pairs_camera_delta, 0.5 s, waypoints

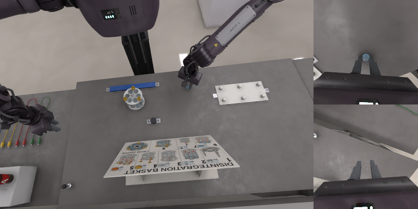R -445 96 692, 8 39 92, -48 -79 38, 25. L 175 -107 875, 9 40 91, -86 -43 27, 20. Base. Camera 790, -9 -39 -92

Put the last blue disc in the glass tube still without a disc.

R: position x=+1 y=-1 z=+0 rotation rx=-0.2 ry=+0.0 rz=+0.2 | L: position x=-10 y=-5 z=-20 rotation rx=+0.2 ry=-0.3 rz=+0.1 grip=-2 | base forward=+0 left=+0 turn_left=+0.0
